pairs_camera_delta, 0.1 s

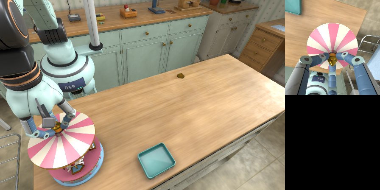R -221 78 382, -4 70 71, -98 11 -16, 19, tips 0 -17 146, 15 10 146, -15 9 146. Base. Camera 548, 3 -70 -71

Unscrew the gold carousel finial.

position x=+1 y=-1 z=+0 rotation rx=+0.9 ry=-18.9 rz=-19.3 grip=-15 thumb thumb_x=+0 thumb_y=+11 thumb_z=-5 index index_x=-14 index_y=-11 index_z=-8 middle middle_x=+13 middle_y=-7 middle_z=-7 | base forward=+0 left=+0 turn_left=+0.0
